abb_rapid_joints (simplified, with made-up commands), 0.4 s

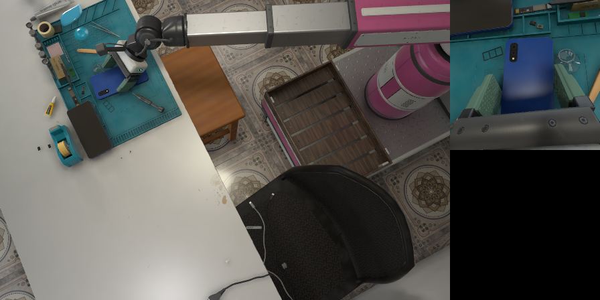R joints 24 90 193 193 -149 49 -42, 925 -359 793, 76 9 -65, 11 -99 0, 77. Camera 837 171 1866, -9 -17 -98, -89 45 0
MoveAbsJ [23.9,89.5,192.9,192.9,-149.2,48.6,-42.3], v10, fine, tool0;
g_MoveTo 76.9;

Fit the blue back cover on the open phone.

MoveAbsJ [23.8,89.5,192.9,192.9,-149.1,48.5,-42.3], v10, fine, tool0;
g_MoveTo 88.9;
